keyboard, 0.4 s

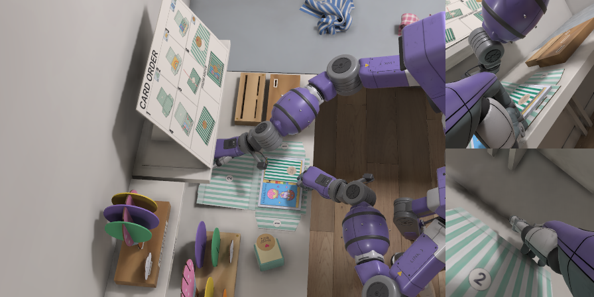R -166 1593 947, -36 93 2, -93 -36 5, 0, tips 65 96 80, 23 80 105, 5 88 113, -14 79 106. L 115 1583 861, -30 92 24, 73 39 -57, 0, tips 21 -44 80, 17 -47 124, 6 -43 74, -10 -40 66. Base. Camera 1596, -7 84 53, 100 9 0

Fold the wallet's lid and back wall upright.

R> d5 r28 s1 j6 middle 1 -3 -2
